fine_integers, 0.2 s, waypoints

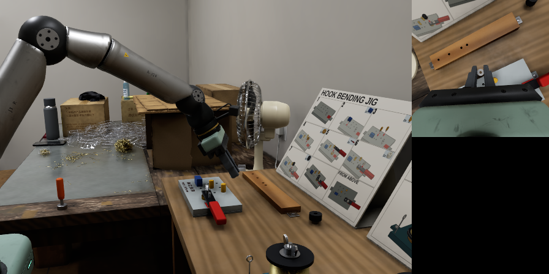R 665 132 67, 49 -12 -86, -35 -93 -8, 15. Base. Camera 376 -798 374, 22 95 -21, 97 -23 -1
66457,13235,6706,29563,-5724,8210,1454,0,0,0

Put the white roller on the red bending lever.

62841,9477,7268,28749,-8282,7837,714,-19,1,0
